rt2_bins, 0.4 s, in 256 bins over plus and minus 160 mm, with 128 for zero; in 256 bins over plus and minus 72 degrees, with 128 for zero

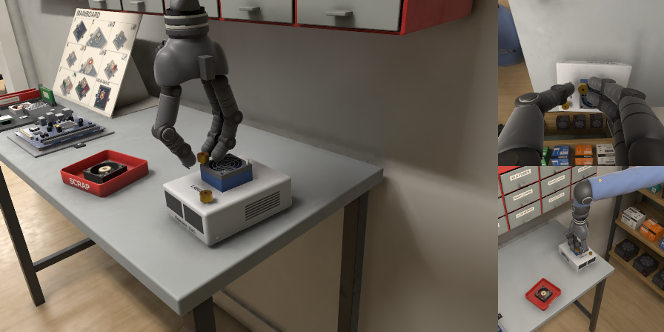R 633 -526 876, 1 0 -100, 87 -50 0, 22, tips 0 -23 177, 15 21 178, -15 21 178. Base. Camera 96 -845 1140, 83 36 -43, 38 -92 -5

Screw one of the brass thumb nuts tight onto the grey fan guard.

0 128 127 129 128 128 177 219 128 128 128 128 128 128 128 128 128 128 128 128
